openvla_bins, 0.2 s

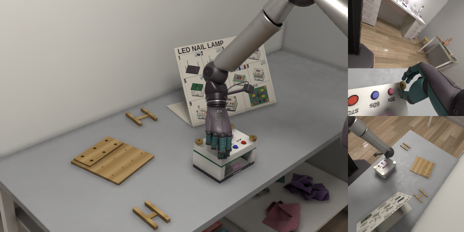R 143 107 1405, -4 87 49, 10 49 -86, 24, tips 15 26 124, 24 65 125, 6 65 125, -10 40 65, -21 39 59. Base. Camera 891, 3 -87 -49

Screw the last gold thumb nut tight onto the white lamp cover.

128 130 129 128 127 128 58 128 129 128 128 128 128 128 128 128 128 128 128 128 128 128 128 128 128
